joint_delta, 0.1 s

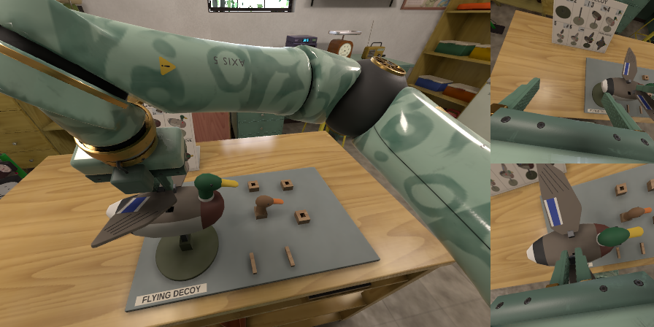R joints 116 -4 -77 98 -140 127 55, 423 96 261, 36 4 -93, 2 -100 -4, 12. L joints 72 118 -15 135 -87 86 5, 351 370 376, 66 -9 -75, -8 -100 4, 110. Torso joints 242. Base. Head -9 40. Camera 192 -13 486, 76 -12 -64, -16 -99 0

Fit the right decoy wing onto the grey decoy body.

R488503496511494491514488 L501500499500501500499500 B500500500 E501500
